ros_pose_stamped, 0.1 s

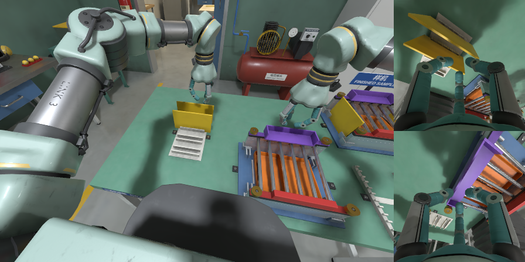R 513 -231 981, 1 0 -100, -100 2 -1, 27, tips 0 -22 146, 19 11 146, -19 11 146. L 605 88 967, 0 0 -100, 89 -45 0, 28, tips 0 22 147, 19 -11 147, -18 -11 147. Base. Camera 104 14 1330, 65 13 -75, 19 -98 0
right_pose: {position: {x: 0.5126, y: -0.2312, z: 0.9815}, orientation: {x: -0.701, y: 0.713, z: -0.001, w: 0.003}}
right_gripper: {position: 0.0273}
right_thumb: {thumb_x: 0.0000, thumb_y: -0.0216, thumb_z: 0.1463}
right_index: {index_x: 0.0190, index_y: 0.0106, index_z: 0.1463}
right_middle: {middle_x: -0.0186, middle_y: 0.0110, middle_z: 0.1465}
left_pose: {position: {x: 0.6049, y: 0.0879, z: 0.9670}, orientation: {x: 0.853, y: 0.522, z: 0.001, w: 0.001}}
left_gripper: {position: 0.0277}
left_thumb: {thumb_x: 0.0000, thumb_y: 0.0220, thumb_z: 0.1467}
left_index: {index_x: 0.0190, index_y: -0.0109, index_z: 0.1468}
left_middle: {middle_x: -0.0185, middle_y: -0.0111, middle_z: 0.1467}
base: {forward: 0.0000, left: 0.0000, turn_left: 0.000}

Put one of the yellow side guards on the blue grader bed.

right_pose: {position: {x: 0.5128, y: -0.2314, z: 0.9821}, orientation: {x: -0.703, y: 0.711, z: 0.000, w: 0.002}}
right_gripper: {position: 0.0277}
right_thumb: {thumb_x: 0.0000, thumb_y: -0.0218, thumb_z: 0.1463}
right_index: {index_x: 0.0191, index_y: 0.0111, index_z: 0.1461}
right_middle: {middle_x: -0.0190, middle_y: 0.0110, middle_z: 0.1463}
left_pose: {position: {x: 0.6210, y: 0.1217, z: 0.9488}, orientation: {x: 0.731, y: 0.682, z: 0.001, w: 0.000}}
left_gripper: {position: 0.0280}
left_thumb: {thumb_x: 0.0000, thumb_y: 0.0220, thumb_z: 0.1469}
left_index: {index_x: 0.0193, index_y: -0.0111, index_z: 0.1471}
left_middle: {middle_x: -0.0188, middle_y: -0.0114, middle_z: 0.1469}
